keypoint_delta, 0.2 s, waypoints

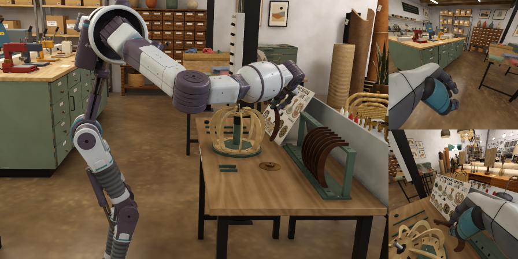R 366 384 1684, -37 81 45, 75 -2 66, 0, tips 21 47 154, 31 67 154, 6 67 154. L -212 376 2609, 40 79 46, 70 5 -71, 14, tips 22 -41 153, 34 -75 155, 9 -75 154. Base. Camera 1437, 1 29 96, 100 -2 0

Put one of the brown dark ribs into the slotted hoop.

R468521550468499447454499457t500514495i499493497m500495498 L499500500497500503504500497t500500500i499500500m500501500 B500500500
